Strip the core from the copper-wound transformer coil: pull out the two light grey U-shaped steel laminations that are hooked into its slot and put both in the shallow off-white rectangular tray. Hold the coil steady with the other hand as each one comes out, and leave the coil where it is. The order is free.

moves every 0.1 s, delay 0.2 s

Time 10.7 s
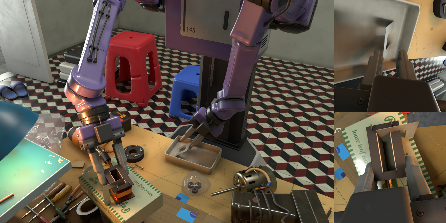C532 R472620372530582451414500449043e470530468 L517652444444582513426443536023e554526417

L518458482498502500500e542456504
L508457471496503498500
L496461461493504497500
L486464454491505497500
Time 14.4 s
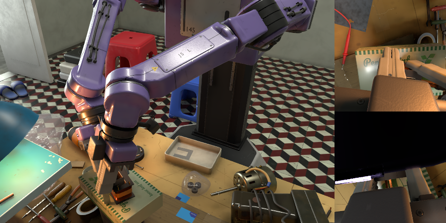C532 R472620372530582451414500449043e470530468 L469615357472595483449500586000e552544412

L500486500e504495499
L500481500e504493499
L500475500
L500472500
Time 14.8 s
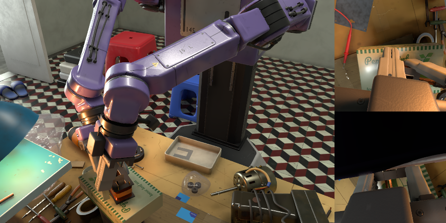C532 R472620372530582451414500449043e470530468 L469610357472595483448500586000e553543412

L500472500
L500474500
L500482500
hold
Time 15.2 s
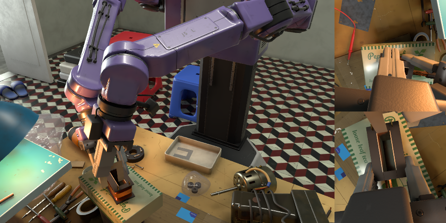C532 R472620372530582451414500449043e470530468 L469601357472595483448500586000e554539412

hold
hold
L510501508501498502500
L521501516503496504500
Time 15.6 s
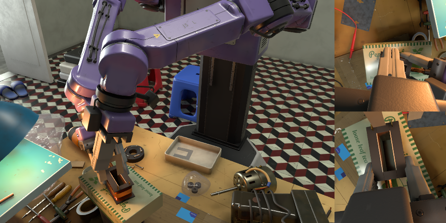C532 R472620372530582451414500449043e470530468 L469598357472595483448500586000e554537412

L535501525505493506500
L544502532507491507500
L548503538508490507500e562465494
L549505540509490508500
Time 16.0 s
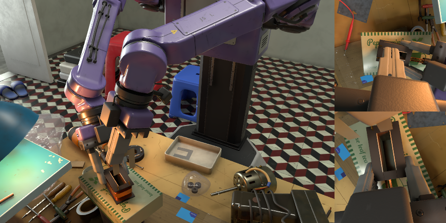C532 R472620372530582451414500449043e470530468 L479599365467593485442493581000e570525408

L547509542509490508500
L545513543509490508500
L542517544509490508500
L539521545509490508500e535486510
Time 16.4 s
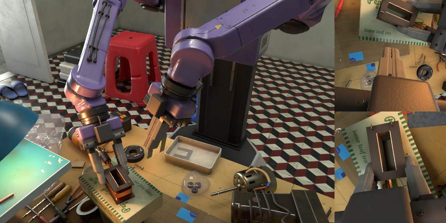C532 R472620372530582451414500449043e470530468 L494601378460591489435480573000e586517408

L536525545508490508500e523485512
L532529546508491508500e506480516
L528532546508491507500
L526535547508491507500
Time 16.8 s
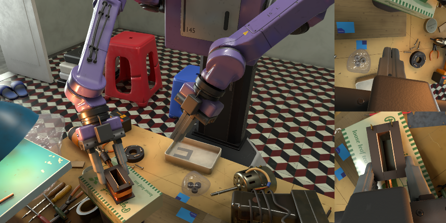C532 R472620372530582451414500449043e470530468 L508609394451587492429466562000e599510412

L525535546508491507500
L525535544508491507500
L524536541507491507500
L523539539506491507500
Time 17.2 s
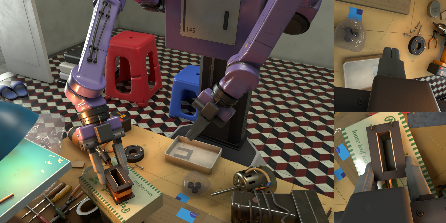C532 R472620372530582451414500449043e470530468 L518621411444583495427454550000e583499424

L518544533505492506500
L513548525504494504500e463552476
L508545514502497503500
L504538507
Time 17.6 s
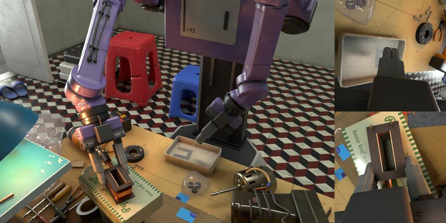C532 R472620372530582451414500449043e470530468 L525637425438579495426445538000e564507423

L501527503
L500518501
L500509500
hold
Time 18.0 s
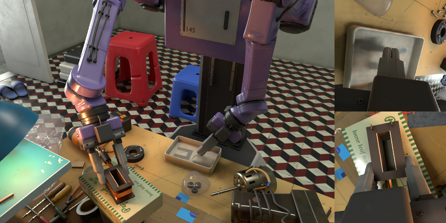C532 R472620372530582451414500449043e470530468 L527650428437577495427443536000e556524416

hold
hold
R500500500500500500526 L500500500500500500523
hold
hold
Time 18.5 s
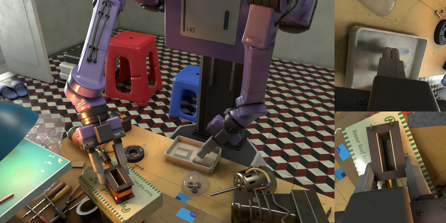C532 R472620372530582451414500449043e470530468 L527651427437577495426443536000e556526415

hold
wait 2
R498494504 L503496501
R494483510 L509489501
R489468517 L514479499500500499500
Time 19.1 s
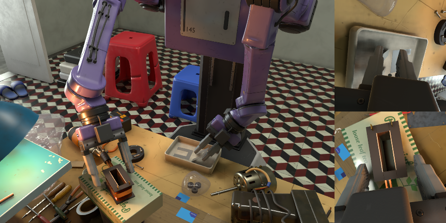C532 R472620372530582451414500449069e470530468 L527651427437577495427443536023e556526415

R487455523 L516469496500500497500
R487450523 L510464491500501494500
R490452519e503464523 L500463484500503491500
R493464512 L493467479500503489500
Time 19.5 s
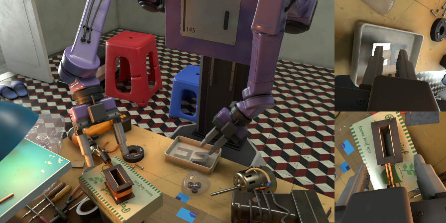C532 R468608378529582451414500449069e469520473 L531643427439579495425444536023e560519417

R496480506 L491472479500503489500
L493480484500502492500e521478514
L496489491e512489507
Le503496503
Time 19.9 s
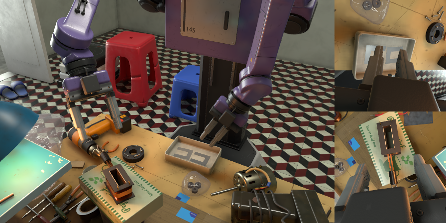C532 R466597382529582451414500449069e469510479 L530631420449586497420454539023e569502426

hold
hold
hold
hold
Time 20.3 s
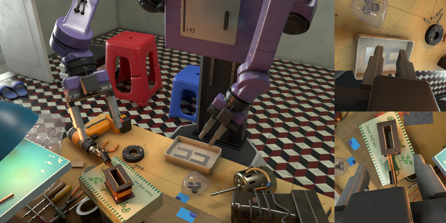C532 R465597382530582451414500449069e469510480 L529630419451587497419456539023e572500428

hold
hold
hold
hold
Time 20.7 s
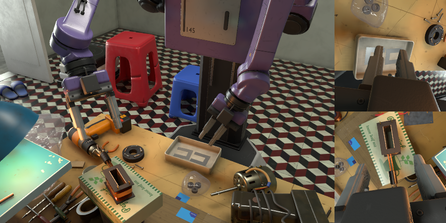C532 R466597382530582451414500449069e469510480 L529630419451587497419456539023e571500428

hold
hold
hold
hold
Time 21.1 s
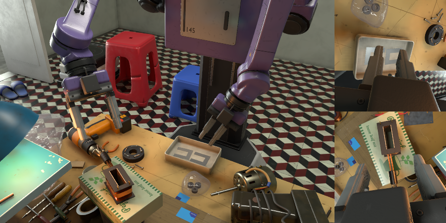C532 R466597382530582451414500449069e469510480 L529630419451587497419456539023e571500428

done
